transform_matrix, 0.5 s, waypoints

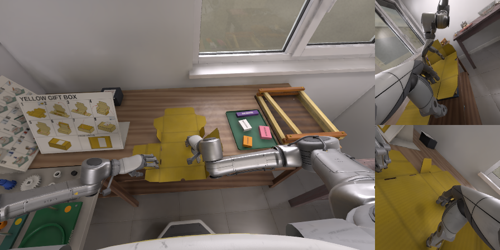R 496 -60 17, 1 1 -100, 94 34 2, 90, tips 10 -4 134, 24 102 136, 6 104 134, -11 105 131. L 418 158 14, 12 -34 -93, -34 87 -36, 69, tips 12 -8 134, 25 -93 135, 6 -93 135, -11 -94 131. Base. Camera 127 -4 702, 63 -5 -78, -8 -100 0
right matrix: -0.341 0.940 0.015 0.496 0.940 0.341 0.005 -0.060 0.000 0.016 -1.000 0.017; gripper: 0.090; thumb: 0.010 -0.004 0.134; index: 0.024 0.102 0.136; middle: 0.006 0.104 0.134; ring: -0.011 0.105 0.131
left matrix: -0.933 -0.337 0.124 0.418 -0.360 0.869 -0.341 0.158 0.007 -0.363 -0.932 0.014; gripper: 0.069; thumb: 0.012 -0.008 0.134; index: 0.025 -0.093 0.135; middle: 0.006 -0.093 0.135; ring: -0.011 -0.094 0.131
base: 0.000 0.000 0.000

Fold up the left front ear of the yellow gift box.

right matrix: -0.337 0.941 0.016 0.494 0.941 0.337 0.008 -0.061 0.002 0.018 -1.000 0.002; gripper: 0.089; thumb: 0.010 -0.001 0.134; index: 0.025 0.103 0.136; middle: 0.006 0.104 0.135
left matrix: -0.932 -0.339 0.125 0.419 -0.361 0.869 -0.337 0.134 0.005 -0.360 -0.933 0.009; ring: -0.011 -0.093 0.131
